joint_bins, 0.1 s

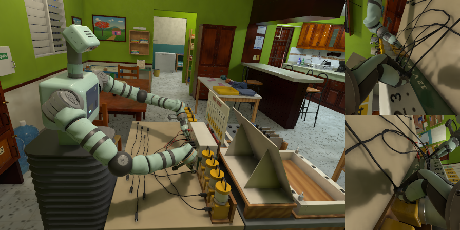R joints 48 31 -36 64 95 -64 -65, 602 -137 44, 42 0 -91, -1 100 0, 2, tips 13 30 104, 13 50 105, 5 38 53. L joints 60 35 -51 73 96 -59 -46, 603 77 120, 42 0 -91, -1 100 0, 2, tips 13 -30 104, 13 -51 105, 5 -38 52. Torso joints 303. Base. Camera 390 -948 676, 10 92 -37, 99 -8 6

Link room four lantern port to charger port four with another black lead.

129 127 128 124 129 128 125 0 128 128 128 128 128 128 128 128 128 129 126 129 124 130 127 125 1 128 128 128 128 128 128 128 128 128 128 128 128 128
